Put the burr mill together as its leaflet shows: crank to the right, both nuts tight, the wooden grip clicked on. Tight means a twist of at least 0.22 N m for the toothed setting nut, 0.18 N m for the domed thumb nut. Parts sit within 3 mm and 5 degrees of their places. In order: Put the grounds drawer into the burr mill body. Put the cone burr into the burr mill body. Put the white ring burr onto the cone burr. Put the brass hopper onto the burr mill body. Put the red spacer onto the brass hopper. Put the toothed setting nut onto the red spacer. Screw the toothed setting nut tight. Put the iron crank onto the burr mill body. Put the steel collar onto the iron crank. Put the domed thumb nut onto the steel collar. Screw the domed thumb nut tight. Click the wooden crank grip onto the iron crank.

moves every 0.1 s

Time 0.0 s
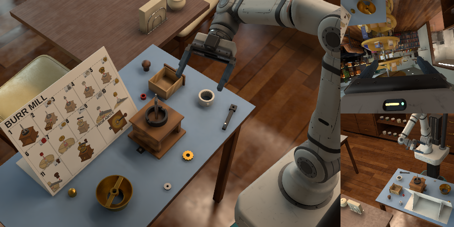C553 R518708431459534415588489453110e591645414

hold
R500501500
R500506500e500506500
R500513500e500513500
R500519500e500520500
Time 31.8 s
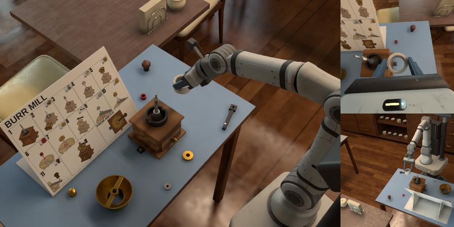C553 R509760479452580535559500581059e603685397

R472459477500516500500
R472459476499516501500
R472461476499515501500
R470474474500516501500
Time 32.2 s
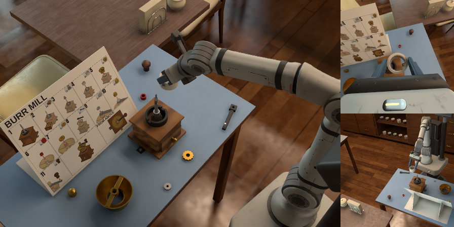C553 R496741468461580545576500564059e601685398

R469490474500517500500
R478507482500512500500
R491516492
R500514499
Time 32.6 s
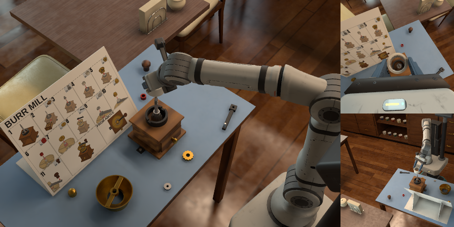C553 R487742460470580552586500551059e593686401

R501507499
R500502500
hold
hold
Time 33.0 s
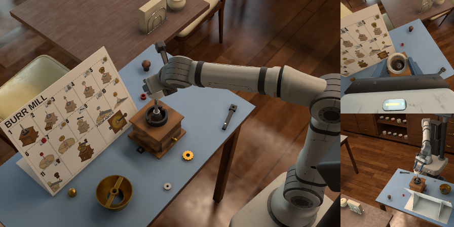C553 R488744460469580551586500551059e593686401

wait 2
R501509500
R501520501500501501500
R501535501
R500546500
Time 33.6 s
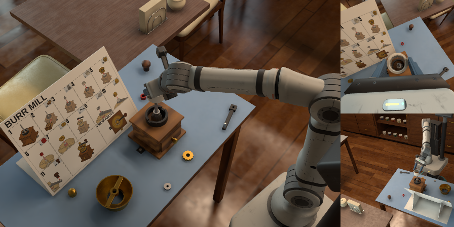C553 R488749461469580552586501550059e592686401

R500551500
R500548499
R501536499
R501525499
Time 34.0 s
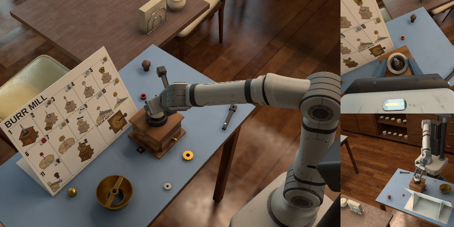C553 R488770460469580552586501550059e587687403

R500517500
R500515500
R500513500
R501511500
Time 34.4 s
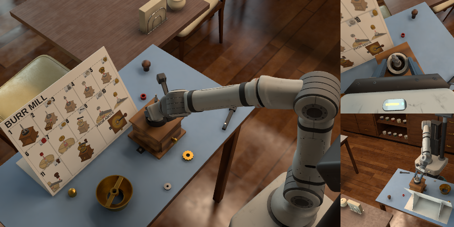C553 R488777460469580551586501550059e584687404

R501507500
hold
hold
R500500500500500500515
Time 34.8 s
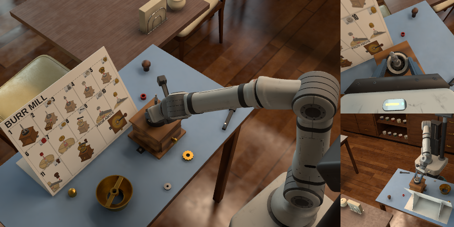C553 R488778460469580552586501551059e584687404

hold
hold
R500500500
R501499499
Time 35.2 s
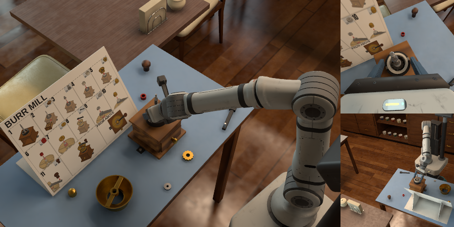C553 R488778460469580552586501551074e584687404

R503492494
R506483488500499500470
R507474480500496500500
R505473474499491499500
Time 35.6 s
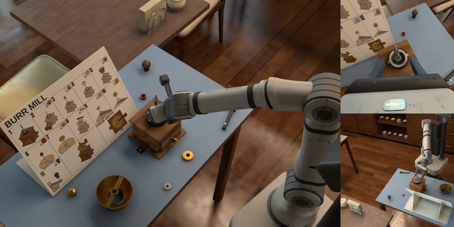C553 R490773456468580551585500552070e589686402

R496484473498483498500
R487497475497476497500
R482506477497472497500
R481506477497471497500
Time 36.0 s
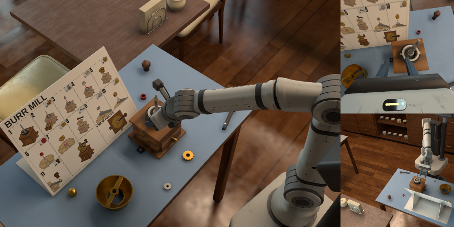C553 R485770444456583535562500578044e594686400

R483506476497471497500
R482506476498471496500
R483506475498470496500
R483506475499469496500
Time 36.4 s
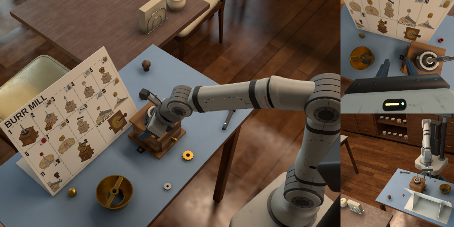C553 R478772434451586513526500596044e590686401

R484506475499469496500
R484507475500469496500
R484507474500469496500
R484506474500468496500
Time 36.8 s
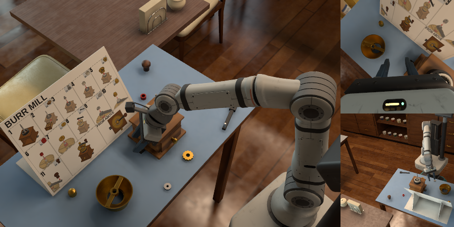C553 R472775424455589493484500599044e582688404

R485506474501468495500
R485507475502468495500
R485507475502468496500
R485507475502467497500
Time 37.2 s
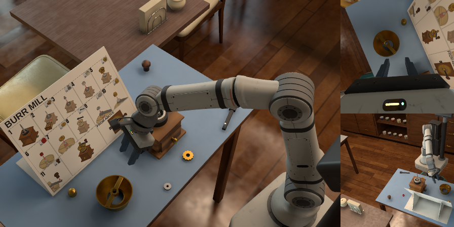C553 R466778414468592477443500582044e571691406

R485507476503467497500
R485507476504467497500
R484508475504467497500
R485510476504469497500
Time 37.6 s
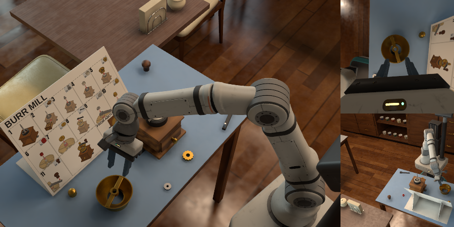C553 R460781404485594471412500547044e558696406

R489516481502479498500
R494520487501490500500
R498515494
R499507498
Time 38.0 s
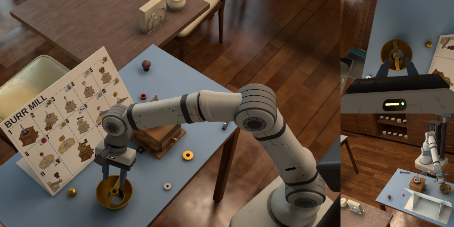C553 R458787400489595471406500534044e551700405

hold
R500501500
hold
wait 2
R500507497500499500500
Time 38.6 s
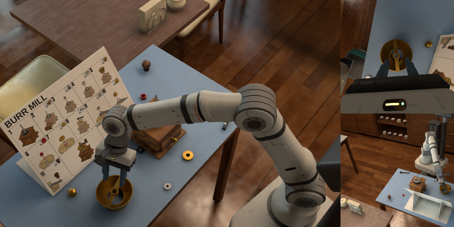C553 R458787399489595471406500535044e551700405

R500515495
R499522493
R499523493
R499520494500499500500
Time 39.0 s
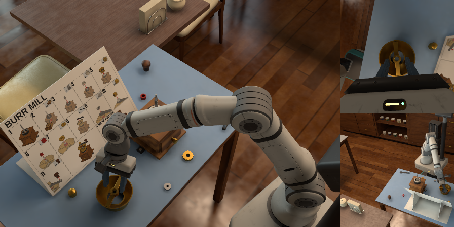C553 R457795397490595471406500534044e548702404

R499516495
R500510497
hold
hold
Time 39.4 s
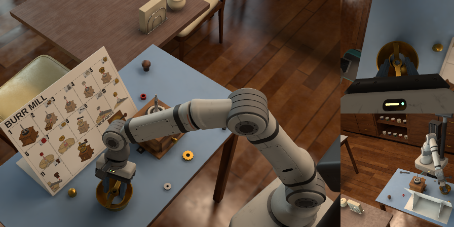C553 R457800396490595471406500533044e546703404

hold
hold
R500499500500500500470
hold
hold
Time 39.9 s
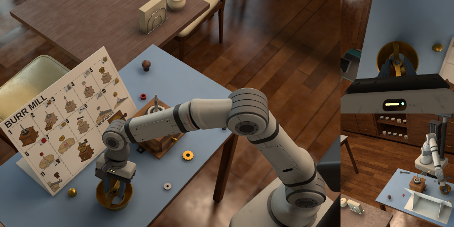C553 R457799396490595471406500533032e546703404

hold
hold
hold
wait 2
R500489500
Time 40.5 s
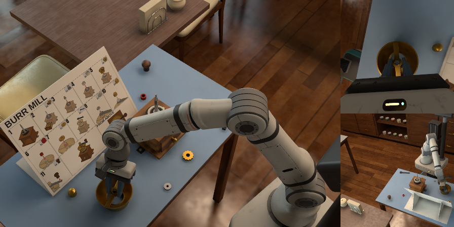C553 R457799396490595471406500533025e546703404

R501477502500501500500
R505462511500502500500
R511454521500503500500
R515451530500504500500
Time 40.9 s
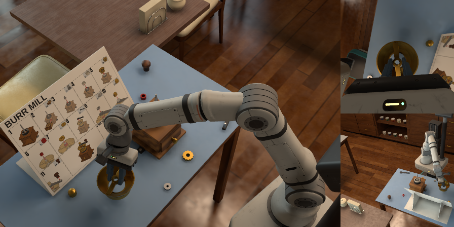C553 R460784401489595471407500536025e552699405

R518452534500505500500
R518454536500506500500
R518454536500506500500
R518454535500506500500
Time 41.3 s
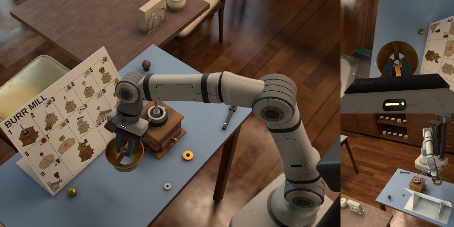C553 R467766415487595472410500543025e562695408

R518454535500505500500
R518454536500505500500
R518454536500505500500
R518454536500506500500
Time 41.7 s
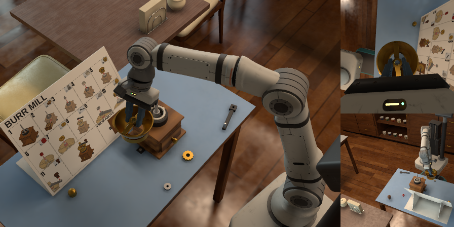C553 R474748430485595473413500550025e569692411

R519456537500506500500
R521463541500506500500
R523472546500507500500
R525482550500508500500
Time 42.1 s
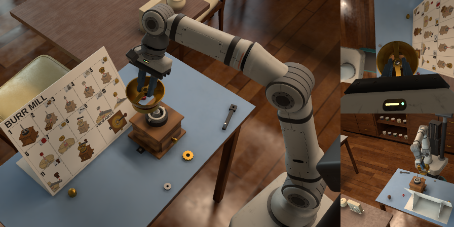C553 R482734447482595474418500558025e572692415

R524492549500508500500
R517507534500505500500
R508518517
R502516504501501500500
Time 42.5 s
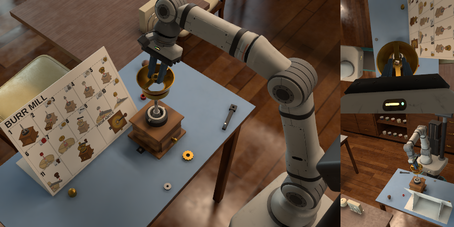C553 R488738459481595475422500563025e574692419

R501507501
hold
R500500499
hold
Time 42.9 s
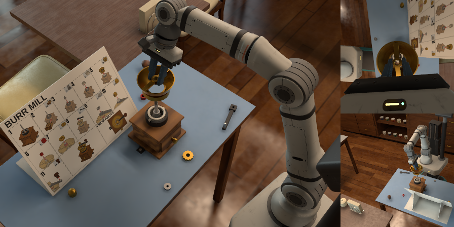C553 R488739459481595476422500563025e574692418

hold
hold
R500506499499500501500
R500515498
R501527499
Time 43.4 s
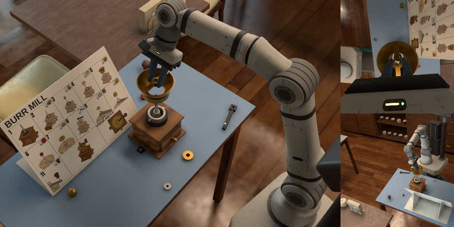C553 R488742459480595475423500563025e575692418

R501533500
R501534500
R501529500
R501526500
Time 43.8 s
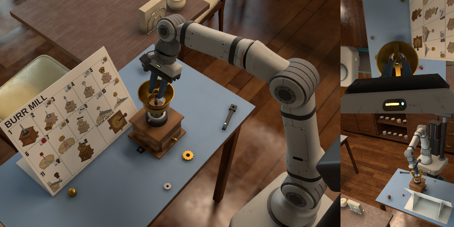C553 R488755459480595475422500563025e575692418

R500525500
R500525500
R500524500
R501519500
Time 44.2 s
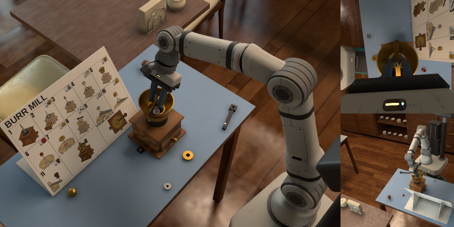C553 R488766459480595475422500563025e574692419

R501514500
hold
R500501500
hold
hold
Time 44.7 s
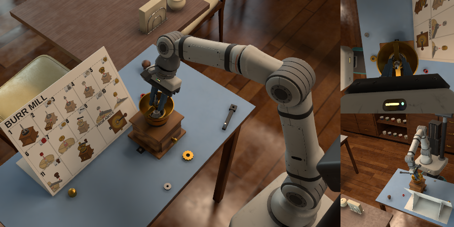C553 R488770459480595475422500563025e573692420

R500500500500500500515
hold
hold
hold
hold
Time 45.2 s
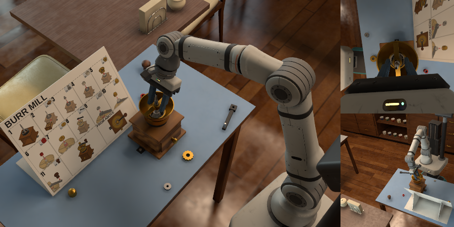C553 R488770459480595475422500563040e573693420

hold
R501494501
R503485503
R506472507
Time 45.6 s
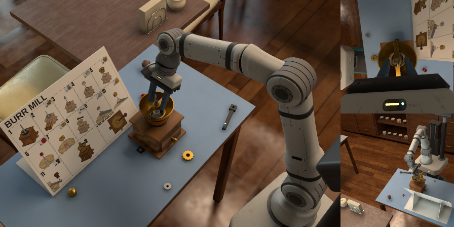C553 R489766459480595475422500563040e573692419

R509462511
R506468521500505501500
R499488536499512501500
R491510547498519501500
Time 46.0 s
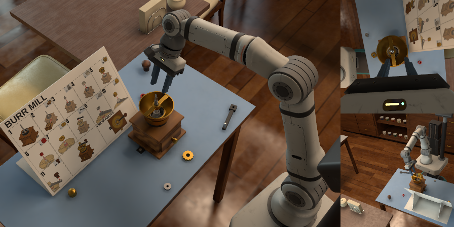C553 R490756467477595477427499569040e574692422

R486524552498521501500
R486529551499522501500
R486531552500522501500
R487536548500521501500
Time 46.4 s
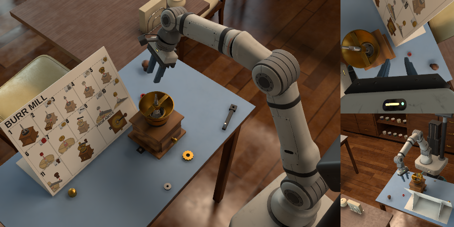C553 R485767488470594482451501587040e567699433

R489543540500518501500
R491550530500513501500
R493555521500509501500
R494551512501506501500
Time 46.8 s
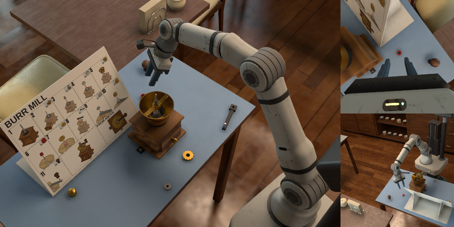C553 R480789502466593488470501595040e562706443

R493540504501503500500
R494525499
R496512499
R499504499
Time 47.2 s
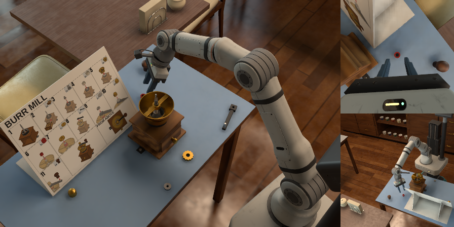C553 R478798502466593489471500596040e558710445

hold
hold
R500500500
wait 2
R497507499
R494515498
